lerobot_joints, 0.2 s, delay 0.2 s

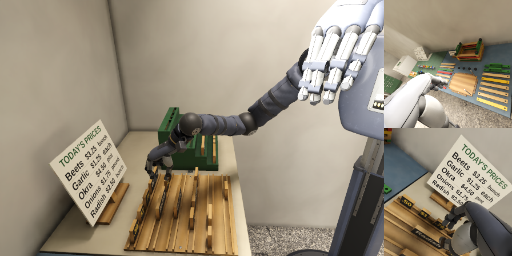R joints 12 39 5 96 11 -83 45, 525 -517 148, 2 -2 -100, 67 -74 3, 22, tips 15 28 125, 24 65 125, 7 66 125, -10 41 66, -21 39 59. L joints 118 7 -81 87 81 -97 79, 505 -69 536, 0 0 -100, -100 0 0, 96, tips 15 12 123, 21 -106 124, 4 -106 125, -13 -107 122, -28 -104 102. Torso joints 802. Base. Camera 900 52 633, -62 -67 -41, -72 69 -3
{"right_j1.pos": 12.4, "right_j2.pos": 38.7, "right_j3.pos": 4.8, "right_j4.pos": 96.0, "right_j5.pos": 10.9, "right_j6.pos": -83.1, "right_j7.pos": 44.7, "right_grip.pos": 23, "right_thumb_x.pos": 15.1, "right_thumb_y.pos": 28.1, "right_thumb_z.pos": 124.7, "right_index_x.pos": 23.8, "right_index_y.pos": 64.9, "right_index_z.pos": 125.5, "right_middle_x.pos": 6.6, "right_middle_y.pos": 65.6, "right_middle_z.pos": 125.3, "right_ring_x.pos": -9.7, "right_ring_y.pos": 40.6, "right_ring_z.pos": 65.5, "right_little_x.pos": -21.2, "right_little_y.pos": 38.8, "right_little_z.pos": 59.3, "left_j1.pos": 118.2, "left_j2.pos": 6.9, "left_j3.pos": -80.9, "left_j4.pos": 87.0, "left_j5.pos": 80.8, "left_j6.pos": -97.5, "left_j7.pos": 78.9, "left_grip.pos": 100, "left_thumb_x.pos": 15.1, "left_thumb_y.pos": 12.0, "left_thumb_z.pos": 123.1, "left_index_x.pos": 21.1, "left_index_y.pos": -105.7, "left_index_z.pos": 124.2, "left_middle_x.pos": 4.0, "left_middle_y.pos": -106.2, "left_middle_z.pos": 125.3, "left_ring_x.pos": -12.5, "left_ring_y.pos": -106.9, "left_ring_z.pos": 121.5, "left_little_x.pos": -28.1, "left_little_y.pos": -104.4, "left_little_z.pos": 102.2, "t1.pos": 802.3, "forward.pos": 0.0, "left.pos": 0.0, "turn_left.pos": 0.0}

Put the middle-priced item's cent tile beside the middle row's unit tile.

{"right_j1.pos": 30.3, "right_j2.pos": 30.9, "right_j3.pos": -5.7, "right_j4.pos": 72.6, "right_j5.pos": 4.6, "right_j6.pos": -75.3, "right_j7.pos": 44.6, "right_grip.pos": 23, "right_thumb_x.pos": 15.2, "right_thumb_y.pos": 28.4, "right_thumb_z.pos": 124.8, "right_index_x.pos": 23.8, "right_index_y.pos": 65.4, "right_index_z.pos": 125.5, "right_middle_x.pos": 6.6, "right_middle_y.pos": 65.5, "right_middle_z.pos": 125.6, "right_ring_x.pos": -9.8, "right_ring_y.pos": 40.6, "right_ring_z.pos": 65.7, "right_little_x.pos": -20.6, "right_little_y.pos": 39.1, "right_little_z.pos": 59.3, "left_j1.pos": 118.2, "left_j2.pos": 6.9, "left_j3.pos": -80.9, "left_j4.pos": 87.0, "left_j5.pos": 80.8, "left_j6.pos": -97.5, "left_j7.pos": 78.9, "left_grip.pos": 100, "left_thumb_x.pos": 15.1, "left_thumb_y.pos": 12.0, "left_thumb_z.pos": 123.1, "left_index_x.pos": 21.1, "left_index_y.pos": -105.7, "left_index_z.pos": 124.2, "left_middle_x.pos": 4.0, "left_middle_y.pos": -106.2, "left_middle_z.pos": 125.3, "left_ring_x.pos": -12.5, "left_ring_y.pos": -106.9, "left_ring_z.pos": 121.5, "left_little_x.pos": -28.1, "left_little_y.pos": -104.4, "left_little_z.pos": 102.2, "t1.pos": 802.3, "forward.pos": 0.0, "left.pos": 0.0, "turn_left.pos": 0.0}
